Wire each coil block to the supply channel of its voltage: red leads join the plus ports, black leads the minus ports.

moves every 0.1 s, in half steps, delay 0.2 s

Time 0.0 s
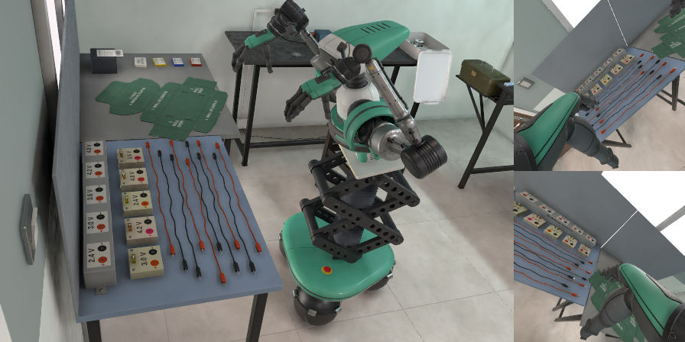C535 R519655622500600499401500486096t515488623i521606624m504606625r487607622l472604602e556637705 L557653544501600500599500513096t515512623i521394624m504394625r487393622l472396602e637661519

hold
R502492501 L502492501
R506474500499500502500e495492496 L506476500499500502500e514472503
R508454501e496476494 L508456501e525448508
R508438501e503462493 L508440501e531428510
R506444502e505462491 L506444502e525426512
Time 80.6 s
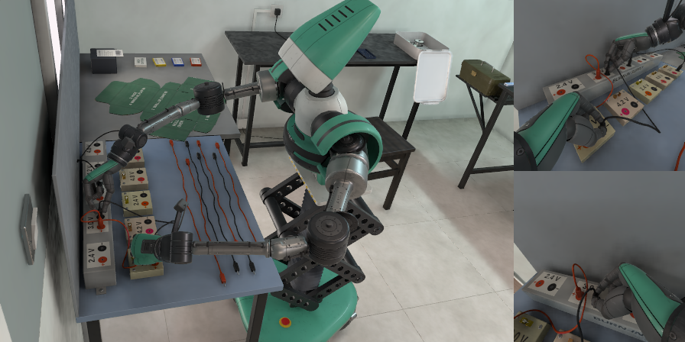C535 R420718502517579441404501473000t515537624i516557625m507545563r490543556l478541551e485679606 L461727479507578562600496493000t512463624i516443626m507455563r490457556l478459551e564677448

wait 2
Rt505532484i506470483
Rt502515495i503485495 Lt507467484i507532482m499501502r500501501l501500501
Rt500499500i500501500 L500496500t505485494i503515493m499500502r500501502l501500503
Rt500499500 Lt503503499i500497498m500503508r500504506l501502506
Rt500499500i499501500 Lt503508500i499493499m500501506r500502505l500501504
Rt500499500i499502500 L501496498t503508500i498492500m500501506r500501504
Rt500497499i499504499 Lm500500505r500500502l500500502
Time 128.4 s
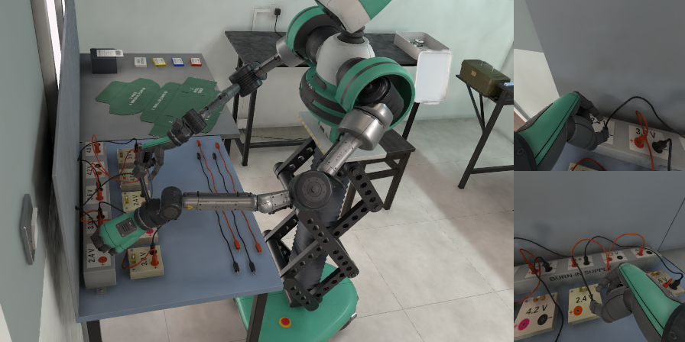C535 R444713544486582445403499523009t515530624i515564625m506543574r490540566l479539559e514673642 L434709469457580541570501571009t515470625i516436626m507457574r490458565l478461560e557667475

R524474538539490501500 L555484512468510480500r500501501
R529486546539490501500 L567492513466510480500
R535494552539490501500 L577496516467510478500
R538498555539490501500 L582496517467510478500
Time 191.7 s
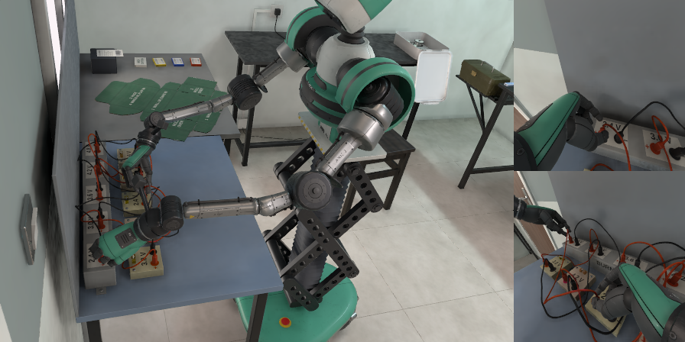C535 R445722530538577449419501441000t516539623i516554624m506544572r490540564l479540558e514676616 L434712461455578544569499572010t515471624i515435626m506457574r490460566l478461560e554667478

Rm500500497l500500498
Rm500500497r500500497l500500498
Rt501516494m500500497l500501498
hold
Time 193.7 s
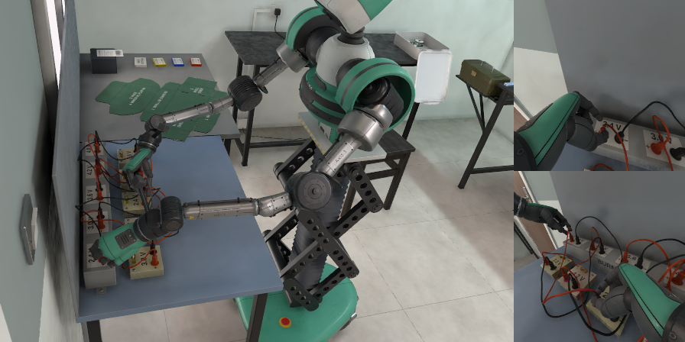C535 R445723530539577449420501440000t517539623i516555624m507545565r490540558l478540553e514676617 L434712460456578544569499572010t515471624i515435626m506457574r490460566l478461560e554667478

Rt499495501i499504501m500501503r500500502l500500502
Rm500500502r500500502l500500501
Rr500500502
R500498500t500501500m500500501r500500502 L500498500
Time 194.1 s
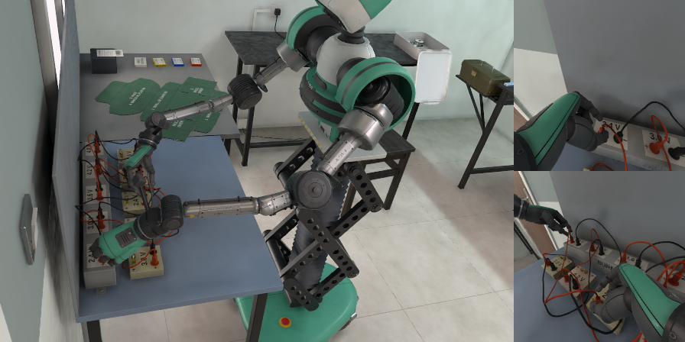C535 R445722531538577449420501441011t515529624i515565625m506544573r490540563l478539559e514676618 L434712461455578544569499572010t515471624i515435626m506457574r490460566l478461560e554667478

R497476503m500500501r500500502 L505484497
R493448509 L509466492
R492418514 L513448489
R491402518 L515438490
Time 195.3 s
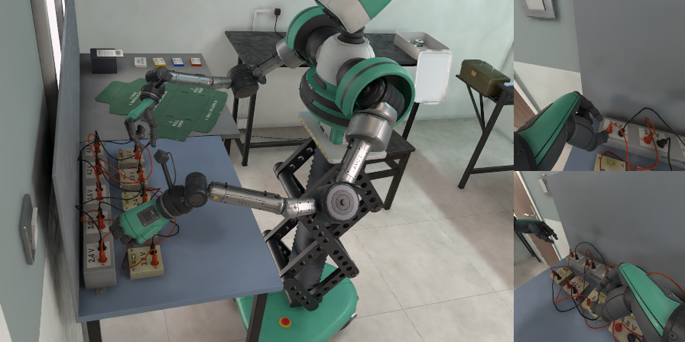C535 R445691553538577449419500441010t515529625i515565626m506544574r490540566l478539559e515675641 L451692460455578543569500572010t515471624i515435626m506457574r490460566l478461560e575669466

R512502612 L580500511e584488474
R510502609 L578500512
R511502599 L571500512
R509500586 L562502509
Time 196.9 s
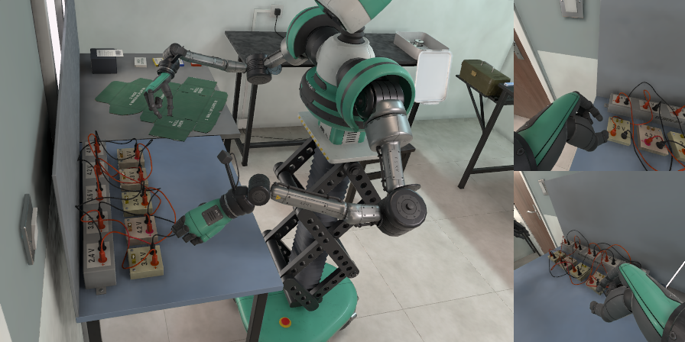C535 R450691596539577449420500440010t515529625i515565626m506544574r490540566l478539559e527674664 L481692464456578544569499572010t515471624i515435626m506457574r490460566l478461560e605663459

hold
hold
hold
hold
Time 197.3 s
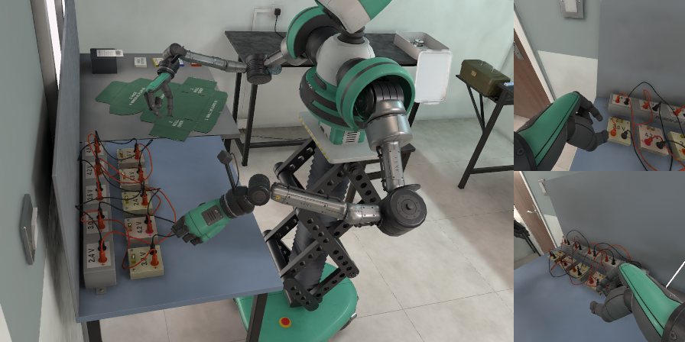C535 R450691595539577449420501440010t515529625i515565626m506544574r490540566l478539559e527674664 L481692464456578544569499572010t515471624i515435626m506457574r490460566l478461560e605663459

done
